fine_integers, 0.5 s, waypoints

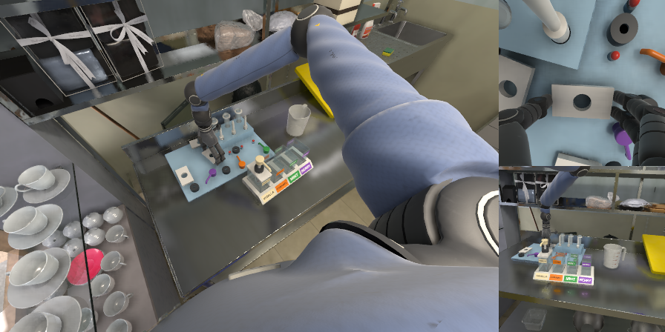R 797 -110 39, 0 0 -100, -93 -38 0, 100, tips 0 -61 177, 15 61 178, -15 61 178. Head -24 53. Camera 127 -34 809, 54 -24 -80, -40 -92 0
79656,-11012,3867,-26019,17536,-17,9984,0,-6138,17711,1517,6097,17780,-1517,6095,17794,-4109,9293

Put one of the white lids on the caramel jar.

76654,-13983,20435,-25931,17708,7,8538,0,-5452,17726,1517,5497,17838,-1517,5480,17879,-4104,9282
